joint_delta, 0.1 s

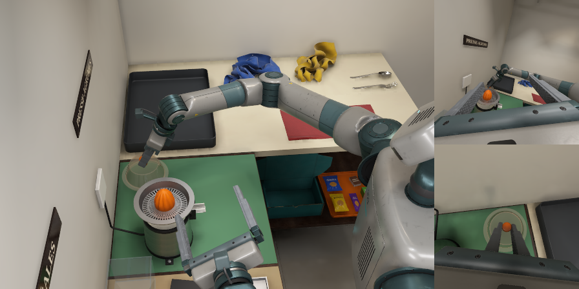R joints 70 52 -68 92 -120 77 42, 752 -389 890, 44 -3 -90, -7 -100 0, 24. L joints 42 11 -1 144 -105 87 31, 475 25 1200, 36 -93 -7, -85 -36 39, 128. Torso joints 663. Camera 386 616 1948, 9 -72 -69, -99 -12 0

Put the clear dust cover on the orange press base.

R549502519520543555473492
